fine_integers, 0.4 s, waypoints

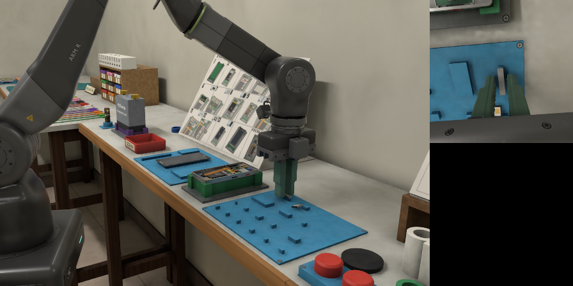R 591 -24 20, 0 0 -100, 92 39 0, 14. Camera 340 -779 333, 14 95 -27, 99 -14 0
59113,-2445,1967,-17318,-26203,33,1400

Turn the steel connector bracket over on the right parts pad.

59135,-2453,1982,-17312,-26193,44,700
